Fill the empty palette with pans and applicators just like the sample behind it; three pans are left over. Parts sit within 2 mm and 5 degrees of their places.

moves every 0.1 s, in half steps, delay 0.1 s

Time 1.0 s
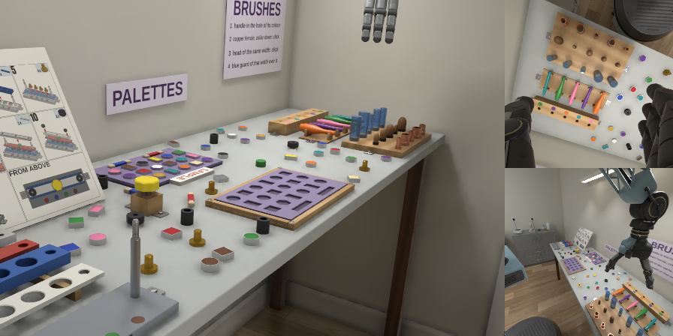C517 R586519659500600501480501402153t500408676i530590678m500590678r470590678e646385583

hold
Ri500503499r500503499
Ri500513494r500513494
Ri500520490r500520490
Ri500527483r500527483
Ri500521485r500521485
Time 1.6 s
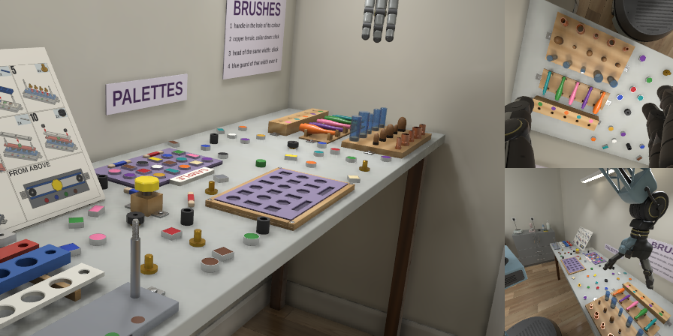C517 R586519659500600501480501402153t500408676i530606671m500590678r470606671e646385583

Ri500513489r500513489
Ri500507494r500507494
hold
hold
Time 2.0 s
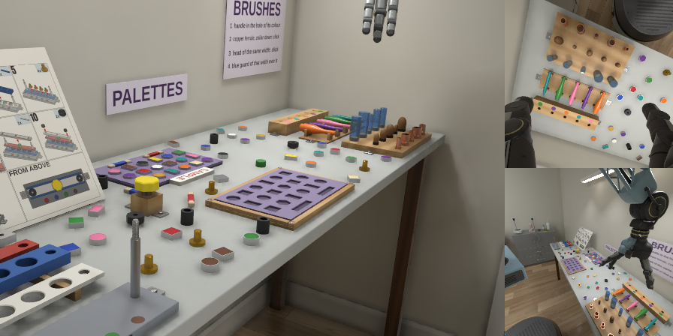C517 R586519659500600501480501402153t500407676i530625657m500590678r470625657e646385583

R494500491500498500500t500504500m500497500
R486502480499496499500t500507500m500493500
R476508467499492499500t500510500m500490500
R468514459499490496500t500510499m500490499
R465518453499488496500t500509499m500490499
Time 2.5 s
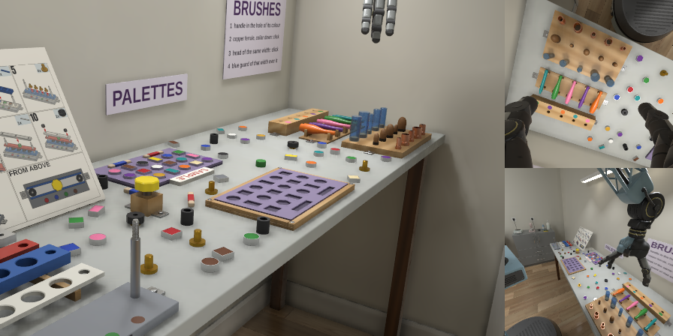C517 R584520655500600500482500402145t500415676i530625657m500582679r470625657e645385583

R464522451497488497500t500508500m500490500
R467524454497486497500t500507500m500490500
R468526456499488496500t500506500m500490500
R465526456499488496500t500507500m500489500
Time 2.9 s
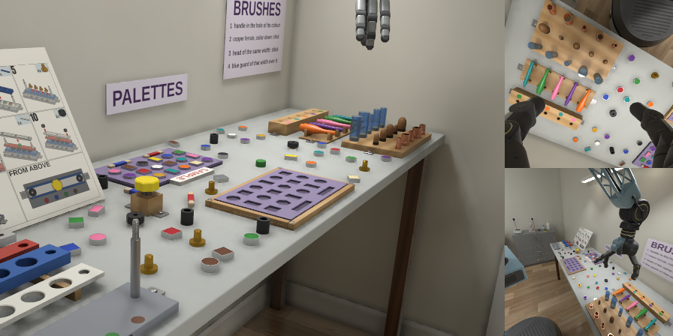C517 R577524646503600499491499400121t500425676i530625657m500569678r470625657e640385582

R467526454497488497500t500507500m500489500
R469528457497488497500t500508499m500489500
R469530457499488496500t500509500m500489500
R465530456499488496500t500509500m500489497
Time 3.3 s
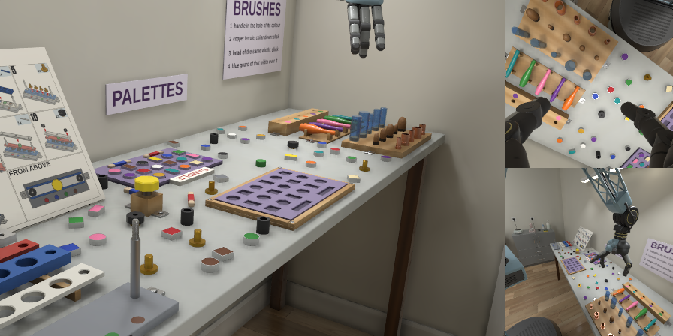C517 R570530637506600498499498400100t500433676i530625657m500556678r470625657e635387582

R467530457499488496500t500509500m500488492
R469532457497488497500t500509500m500489488
R469532457497488497500t500509500m500490486
R468532459500488497500t500509499m500491490
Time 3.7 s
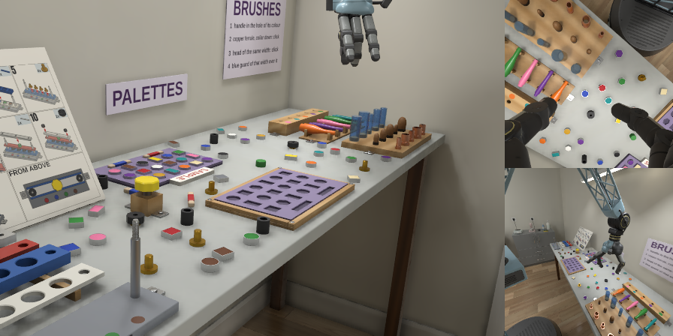C517 R564536629509600498508497400074t500443676i530625657m500540670r470625657e629389583

R468532459500486497500t500510495m500490495
R471536459499488496500t500511489m500490498
R471536459499488496500t500511485m500494499
R471536461499488496500t500510487m500495500
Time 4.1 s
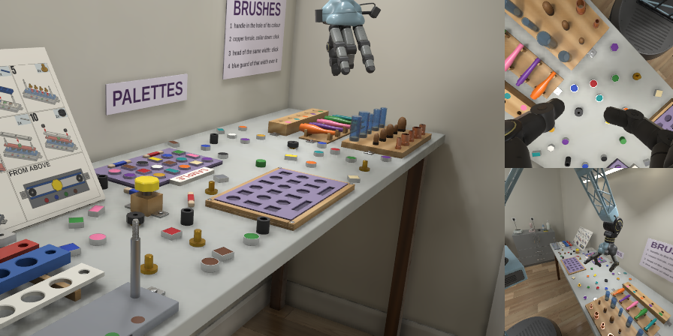C517 R557543620512599498517496401050t500455671i530625657m500528660r470625657e622393584

R469536460500488497500t500509492
R471538461500488497500t500508496m500498500
R474540461500488497500t500506499
R476536467500488497500t500505501
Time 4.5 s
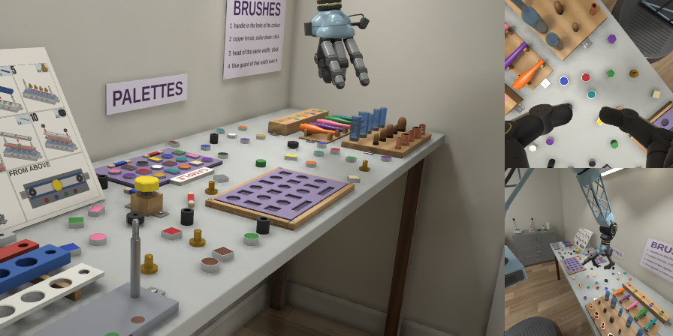C517 R551550612515599499525495403033t500468657i530625657m500523660r470625657e614397584

R481530474500492497500t500502501
R487520484499496499500t500503499i500498502m500496498r500498502
Rt500501500i500500501m500499500r500500501
R500502500500498500500t500501500m500499500
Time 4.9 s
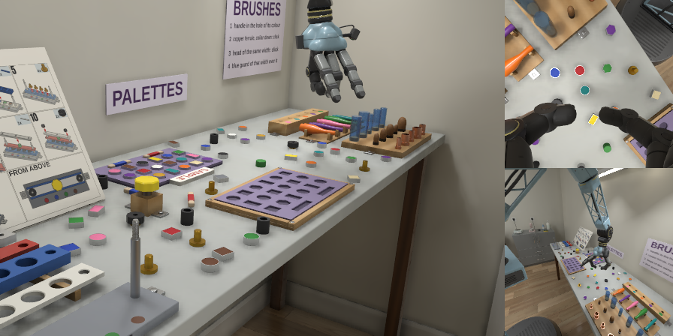C517 R547557607517599499530494405028t500472658i530625657m500522660r470625657e608401585

Rt500503499i500497502m500496499r500497502
R500500500500500500500t500502500i500499500m500501500r500499500
Ri500503497m500502501r500503497
R501508501i500503497m500503501r500503497e501508501
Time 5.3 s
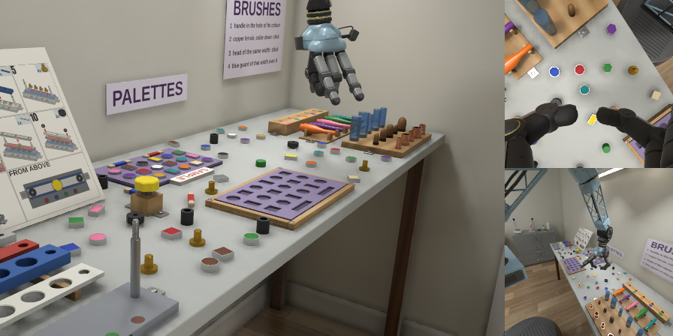C517 R547557607517599499531494405023t500474657i530620661m500520659r470620661e607401585

R500522500e501522501
R500540500i500503497r500503497e500538500
R500550500i500503497r500503497e499548501
R501556499i500506494r500506494e497552503
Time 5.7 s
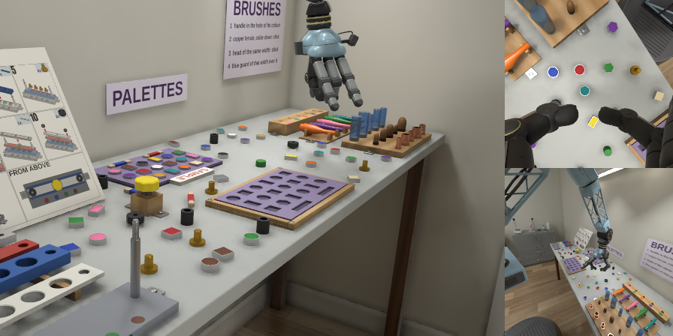C517 R547561607517599499531494405025t500474658i530618663m500523660r470618663e607405585

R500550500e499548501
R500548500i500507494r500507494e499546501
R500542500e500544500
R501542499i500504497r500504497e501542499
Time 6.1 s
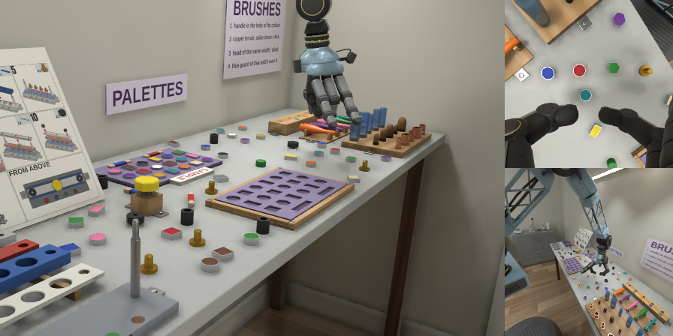C517 R547572607517599499531494405025t500474658i530619662m500523660r470619662e607415586

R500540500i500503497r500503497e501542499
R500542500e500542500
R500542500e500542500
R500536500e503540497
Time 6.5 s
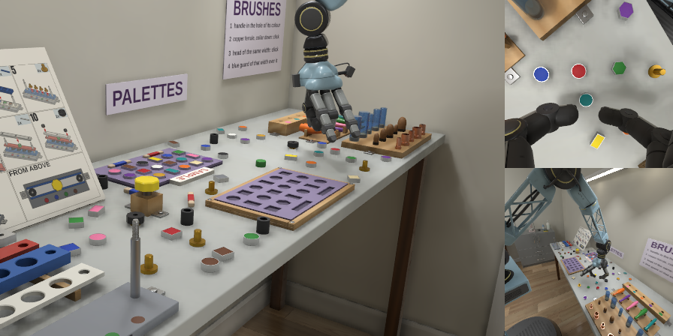C517 R547581607517599499531494405025t500474658i530624658m500523660r470624658e607424586

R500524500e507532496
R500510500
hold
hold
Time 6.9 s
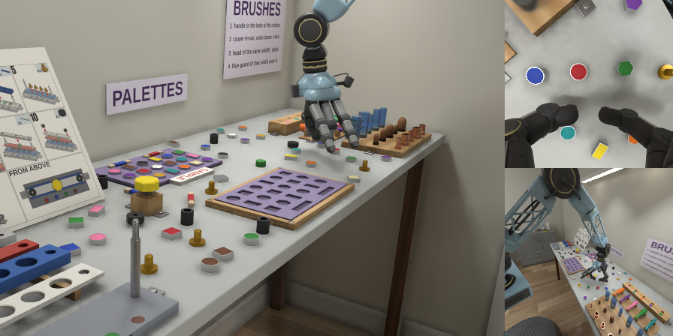C517 R547586607517599499531494405025t500474658i530625657m500523660r470625657e608430585

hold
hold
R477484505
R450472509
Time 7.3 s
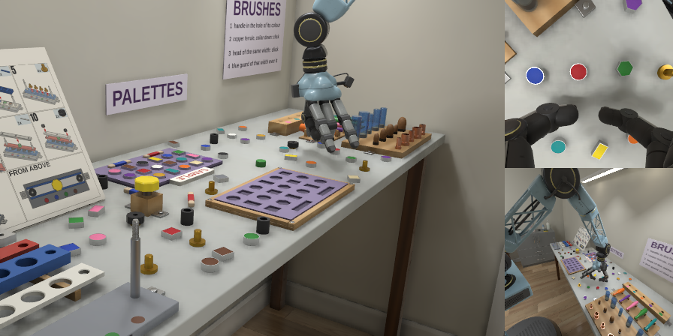C517 R547586607517599499531494405025t500474658i530625657m500523660r470625657e608430585

R418480516
R404502518
R411522520
R435530513501500501500
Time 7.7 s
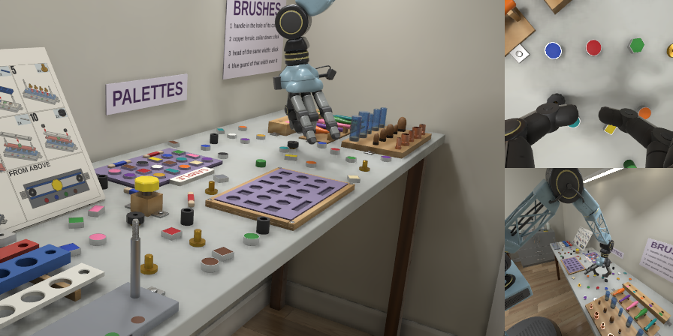C517 R533583610517599499531494405025t500474658i530625657m500523660r470625657e602435586

R467522507
hold
hold
hold
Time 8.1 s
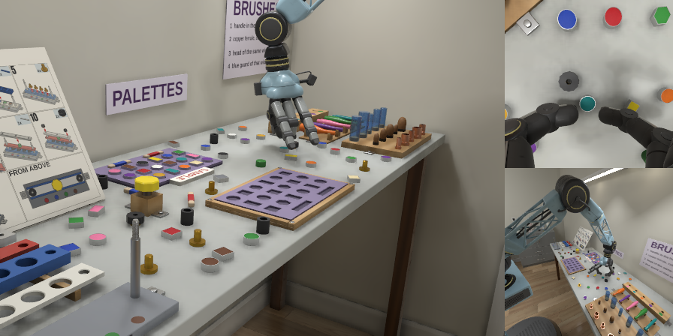C517 R525587612517599499531494405025t500474658i530625657m500523660r470625657e596441588

hold
R500518500
R500534500
R499540499
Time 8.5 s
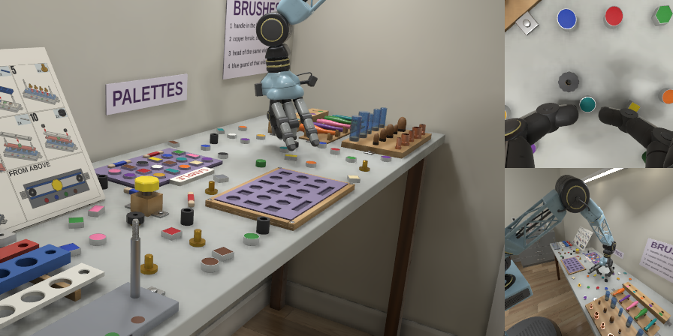C517 R525589612516599500531495405025t500474658i530625657m500523660r470625657e596442588

R500528500
R501512499
hold
hold
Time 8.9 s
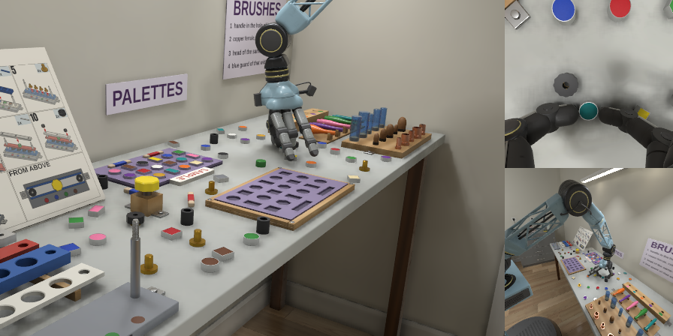C517 R525594612516599500531495405025t500474658i530625657m500523660r470625657e593445589

R500500500t500502500m500498500
Rt500505500m500495500
hold
Rt500504500m500495500
Rt500499500i500498502m500498499r500498502
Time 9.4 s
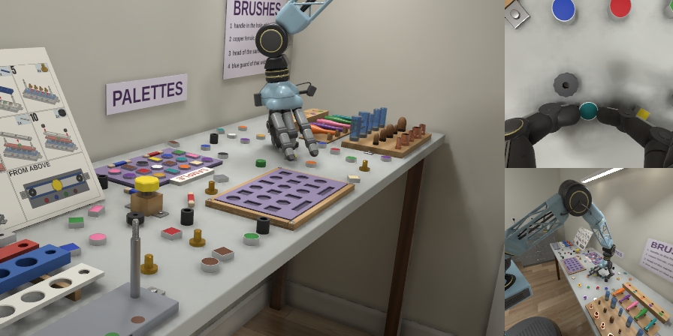C517 R525594612516599500531495405020t500477658i530625657m500520660r470625657e593445589

Rt500499499i500495504r500495504
Ri500494505r500494505
Rt500501499i500494505m500498499r500494505
hold
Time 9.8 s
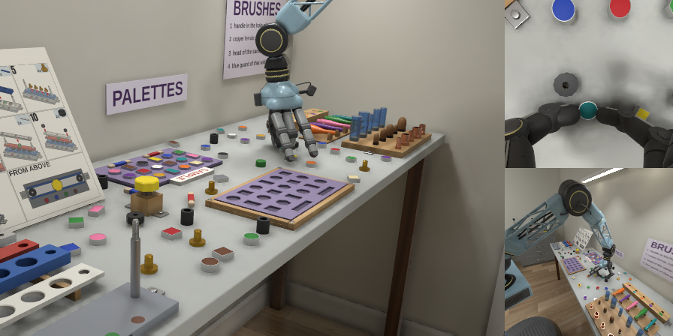C517 R525594612516599500531495405019t500477657i530620660m500519660r470620660e593445589

Ri500497502r500497502
hold
Ri500499501r500499501
hold
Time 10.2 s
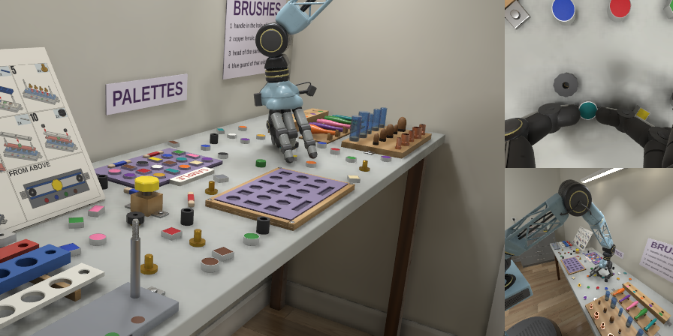C517 R525594612516599500531495405019t500477657i530616664m500519660r470616664e593445589

R500496500
R500492500
R500486500m500499500
R499482487500504500500
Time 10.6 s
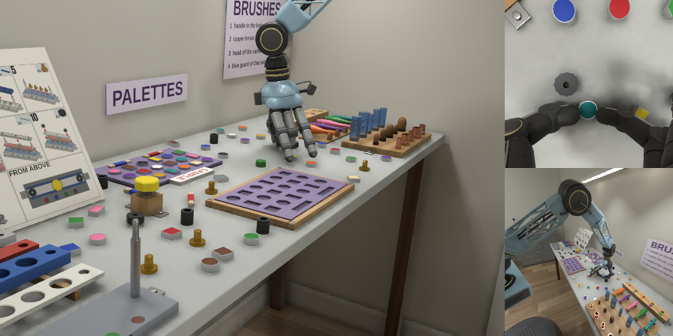C517 R525593612516599500531495405019t500477657i530616664m500519660r470616664e594445589

R495478466500514500500
R491476439500524500500
R488476419500532500500
R486478408500536500500
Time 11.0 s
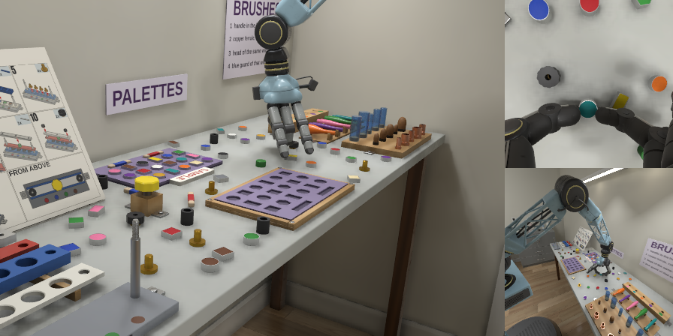C517 R523588603516599498520495402018t500477657i530616664m500519660r470616664e594441585

R486480402500538500500
R486484399499538499500
R487486401499538499500
R486490402499538499500
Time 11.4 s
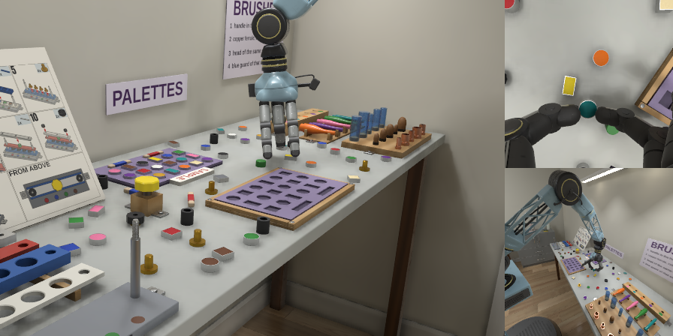C517 R520585584515599494493495400018t500477657i530616664m500519660r470616664e591435575

R486492402500538500500
R487492401500538500500
R486494399499538501500
R486496399499538501500
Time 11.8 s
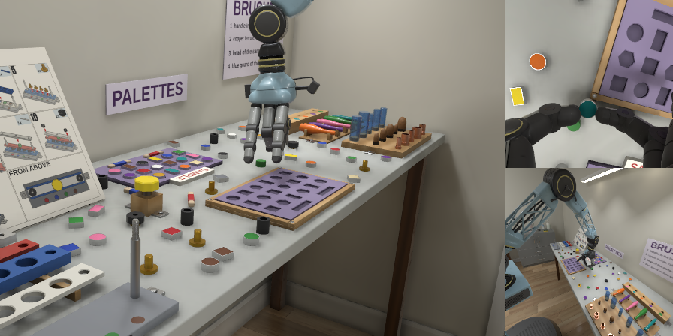C517 R517583564513599490467495406018t500477657i530616664m500519660r470616664e588431565

R487498401499538499500
R487500401499538499500
R484500401500538500500
R486504399499538501500
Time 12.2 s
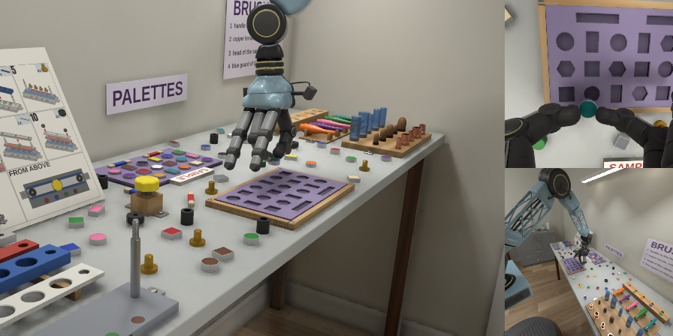C517 R514583543509599487442495418018t500477657i530616664m500519660r470616664e585429554

R486504399499538501500
R487508404500538500500
R487510401500538500500
R490514409500534500500
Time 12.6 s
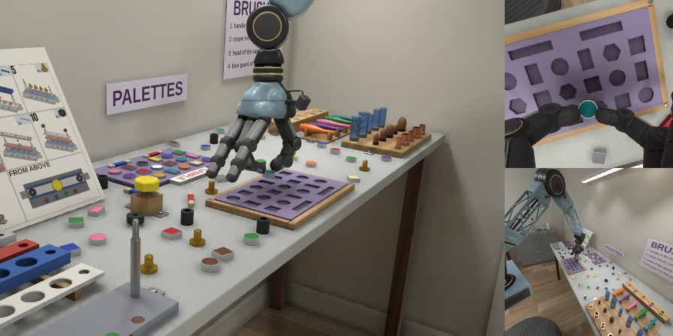C517 R511584523505599485423495437018t500477657i530616664m500519660r470616664e582428543

R491516428499528501500
R492512455499518501500
R496506479
hold
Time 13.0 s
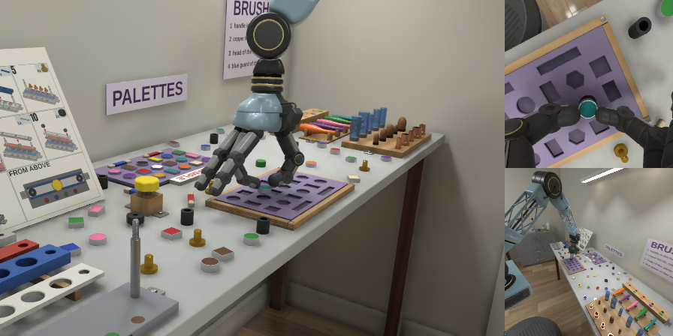C517 R509587510502599484413494451018t500477657i530616664m500519660r470616664e579428533

hold
hold
hold
R501508501
R501518501500502500500
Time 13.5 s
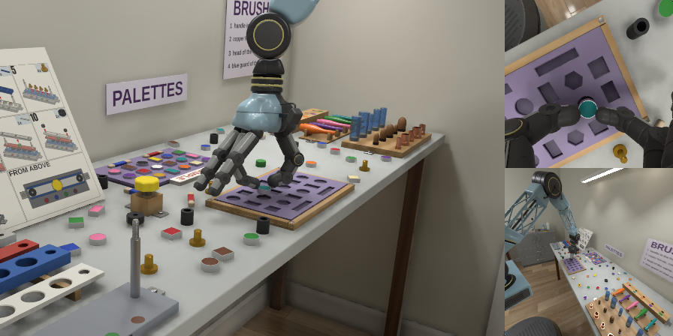C517 R509587510502599484413494451018t500477657i530616664m500519660r470616664e579428533

R501522501
R500516500
R501508499t500501500
R500504500
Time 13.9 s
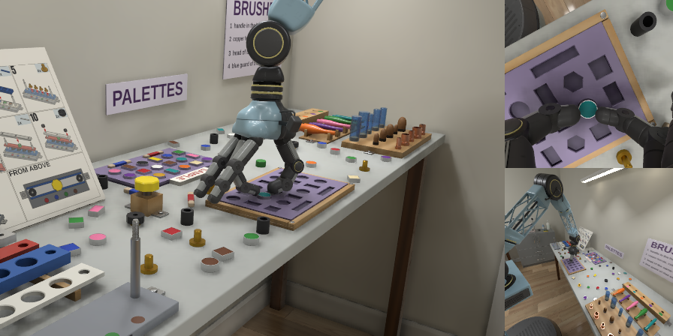C517 R509590510502599484412494452018t500477657i530616664m500519660r470616664e577430533

Rm500498499
R500500500
hold
Rm500499500
R500498500t500500499m500500501
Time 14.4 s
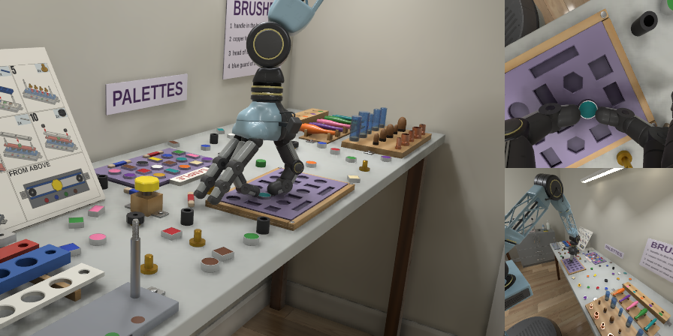C517 R509591510502599484412494452018t500477657i530616664m500518660r470616664e577431533

R500496500t500499500m500501500
R500496500
R500492500t500498500i500501500m500502499r500501500
R500486500i500504496m500503500r500504496
